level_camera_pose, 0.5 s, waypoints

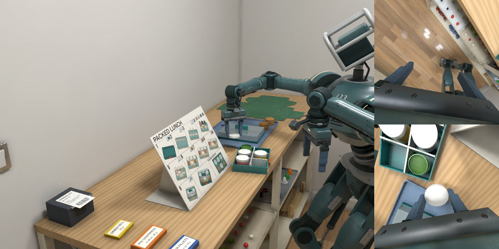R 205 661 1697, 2 100 -7, -96 0 -27, 55. L 394 531 1107, 0 100 0, -10 0 99, 110. Base. Camera 751, -1 34 94, 100 3 0
R551665674502600493404500473055 L598633527500600500490500599110 B500500500

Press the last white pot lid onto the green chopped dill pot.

R563666661503599489404500473045
